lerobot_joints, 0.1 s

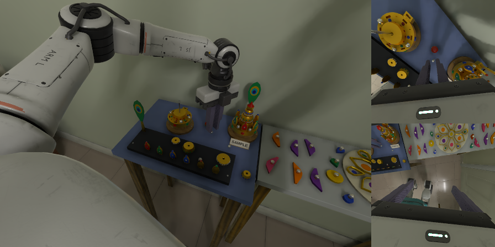R joints 155 25 -126 81 -35 102 -138, 404 -174 362, 0 0 -100, 0 -100 0, 128. L joints 105 38 -115 82 -76 77 -72, 535 246 21, 0 0 -100, 93 -37 -1, 19. Torso joints 216. Base. Head 38 43. Camera 135 52 438, 58 46 -68, 62 -78 0
{"right_j1.pos": 155.4, "right_j2.pos": 25.4, "right_j3.pos": -125.9, "right_j4.pos": 80.7, "right_j5.pos": -35.4, "right_j6.pos": 101.7, "right_j7.pos": -138.1, "right_grip.pos": 100, "left_j1.pos": 104.7, "left_j2.pos": 38.1, "left_j3.pos": -114.8, "left_j4.pos": 82.0, "left_j5.pos": -76.0, "left_j6.pos": 76.9, "left_j7.pos": -71.7, "left_grip.pos": 15, "t1.pos": 216.3, "forward.pos": 0.0, "left.pos": 0.0, "turn_left.pos": 0.0, "pan.pos": 38.4, "tilt.pos": 42.7}

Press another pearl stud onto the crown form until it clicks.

{"right_j1.pos": 155.4, "right_j2.pos": 25.5, "right_j3.pos": -125.9, "right_j4.pos": 80.8, "right_j5.pos": -35.4, "right_j6.pos": 101.7, "right_j7.pos": -138.2, "right_grip.pos": 100, "left_j1.pos": 104.8, "left_j2.pos": 38.3, "left_j3.pos": -114.8, "left_j4.pos": 82.3, "left_j5.pos": -76.1, "left_j6.pos": 76.8, "left_j7.pos": -71.4, "left_grip.pos": 15, "t1.pos": 216.3, "forward.pos": -0.1, "left.pos": 0.0, "turn_left.pos": 0.0, "pan.pos": 38.4, "tilt.pos": 42.7}
